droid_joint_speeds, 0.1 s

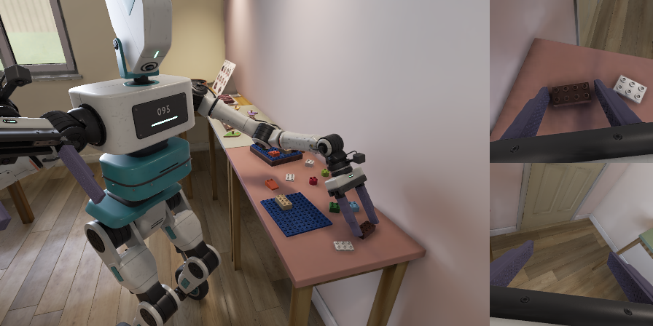R joints -18 69 78 143 -94 99 13, 357 -409 318, 82 -6 -56, 14 -94 31, 128. L joints 57 22 -41 64 -135 66 4, 729 189 25, 58 -21 -79, -34 -94 0, 78. Torso joints 292. Base. Camera 775 -547 554, -48 76 -44, 85 53 0

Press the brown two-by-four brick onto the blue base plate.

[0.00, 0.00, 0.00, 0.00, 0.00, 0.00, 0.00, 0.00, -0.02, 0.02, 0.00, 0.05, 0.00, 0.01, 0.02, 0.39, 0.000, 0.000, 0.000, 0.00]
